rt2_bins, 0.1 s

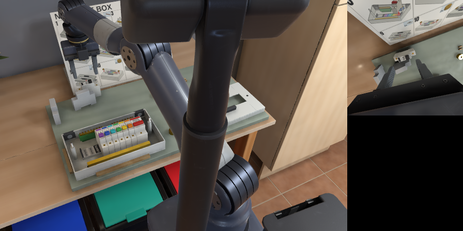R 644 232 136, -1 0 -100, 3 -100 0, 59. Camera -290 292 806, 66 -28 -70, -36 -93 3

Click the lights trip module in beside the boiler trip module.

0 128 128 124 128 128 129 118
